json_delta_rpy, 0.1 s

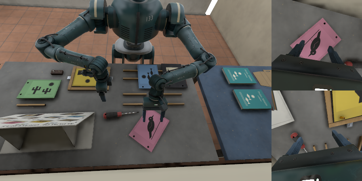R 423 -171 953, 0 -1 -100, -100 0 0, 100. L 578 87 938, 50 2 -86, 1 -100 -1, 80. Base. Camera 797 -51 1583, -52 7 -85, 2 100 7

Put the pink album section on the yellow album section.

{"left": {"position": {"x": 4.3, "y": 1.2, "z": -10.8}, "rotation": {"roll": -0.4, "pitch": 0.4, "yaw": 0.5}}}
